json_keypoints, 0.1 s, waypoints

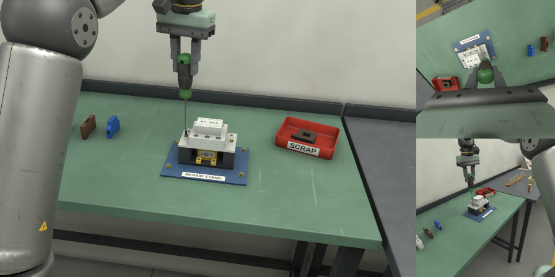R 575 -123 239, -1 0 -100, 24 97 0, 31. Camera -161 -262 535, 84 9 -54, 14 -99 4
{"arm": {"points": [575.9, -123.5, 358.6, 568.7, -148.2, 238.6, 581.1, -98.7, 238.6]}}

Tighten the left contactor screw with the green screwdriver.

{"arm": {"points": [577.6, -122.7, 354.6, 559.5, -134.7, 234.7, 595.1, -111.6, 234.5]}}
